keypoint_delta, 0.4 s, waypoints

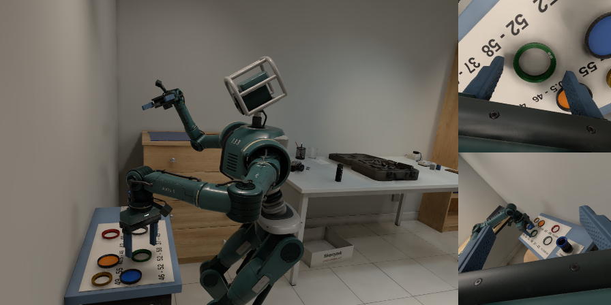R -320 123 1372, -25 14 -96, -88 39 29, 110. L -223 488 804, 1 100 0, -58 0 -82, 77. Base. Camera 524, 2 23 97, 100 -7 0

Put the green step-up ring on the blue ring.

R500500500 L500519500 B500500500
